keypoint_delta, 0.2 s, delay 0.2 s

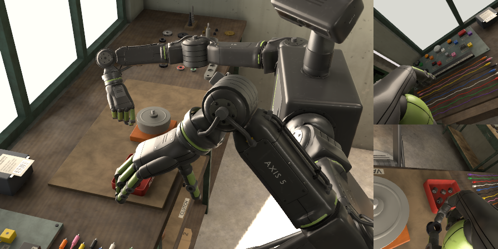R -192 867 1186, 0 100 1, 46 0 -89, 6, tips 18 31 107, 18 61 108, 7 45 62, -10 42 56, -22 42 51. L -38 519 519, 0 100 0, 99 0 -12, 96, tips 15 12 123, 21 -106 124, 4 -106 125, -13 -107 122, -28 -104 102. Base. Camera 976, 1 59 81, 100 -1 0

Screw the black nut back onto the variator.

R522485516499500490503499509t501509495i502489494m500500500r500499501l500500500 L500500500 B500500500
